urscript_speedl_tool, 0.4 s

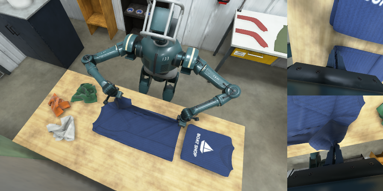R -217 952 500, 10 96 26, -94 0 35, 4. L 258 1085 325, 0 100 0, -35 0 -94, 5. Base. Camera 1936, -2 88 47, 100 3 0

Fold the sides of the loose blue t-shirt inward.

speedl(in_tool([0.086, -0.001, 0.014, -0.01, -0.08, 0.00]), a=5) # right
rq_move(241) # right
speedl(in_tool([0.001, 0.022, 0.000, 0.00, 0.00, 0.00]), a=5) # left
rq_move(255) # left
set_base([0.000, 0.000, 0.000])
